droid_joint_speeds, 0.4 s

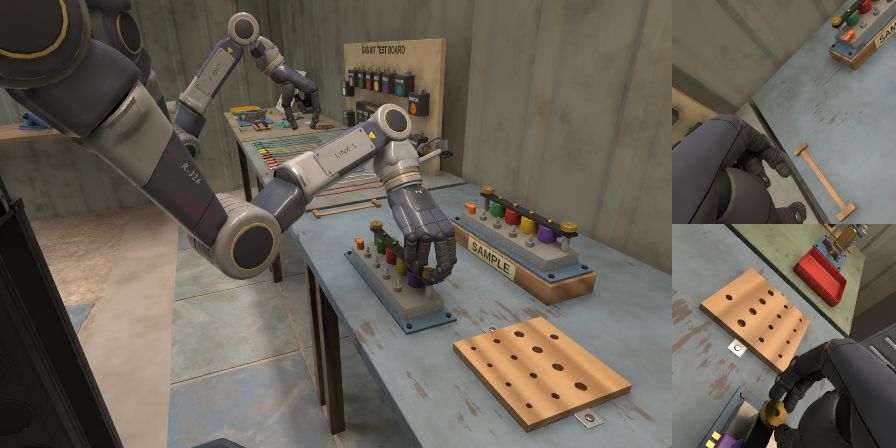R joints -29 37 6 64 -41 -111 98, 499 -123 83, 0 0 -100, 9 -100 0, 13, tips 5 33 123, 24 63 125, 7 59 124, -9 40 58, -21 37 55. L joints 68 43 -43 110 -131 101 173, 429 347 253, 0 0 -100, -98 18 0, 14, tips 15 -26 124, 16 -67 126, 7 -43 74, -10 -40 66, -21 -39 59. Torso joints 635. Base. Camera 192 -610 425, 28 87 -41, 94 -32 -5

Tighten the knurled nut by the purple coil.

[-0.16, 0.16, 0.32, -0.09, -0.22, -0.12, 0.12, 0.59, 0.020, -0.033, 0.003, 0.000, 0.024, 0.001, -0.001, 0.036, 0.004, 0.000, -0.002, 0.011, 0.001, 0.004, 0.005, 0.00, 0.00, 0.00, 0.01, 0.00, 0.00, 0.00, 0.85, 0.000, 0.000, 0.000, 0.000, 0.000, 0.000, 0.000, 0.000, 0.000, 0.000, 0.000, 0.000, 0.000, 0.000, 0.000, -0.001, 0.000, 0.000, 0.000]
